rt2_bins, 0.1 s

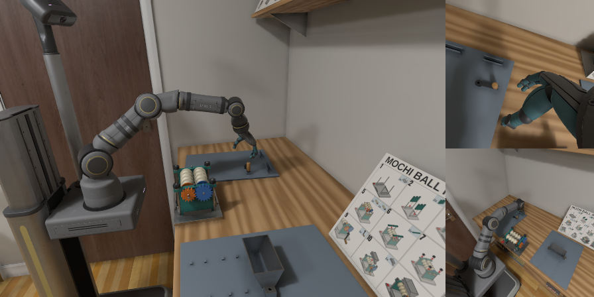R 608 131 971, -30 43 -85, 82 -33 -46, 67, tips 12 -1 104, 20 79 106, 6 79 105. Base. Camera 405 -881 1391, 11 92 -37, 99 -13 -5

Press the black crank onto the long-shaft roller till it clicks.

0 132 142 120 117 118 139 44 128 128 128 128 128 128 128 128 128 128 128 128
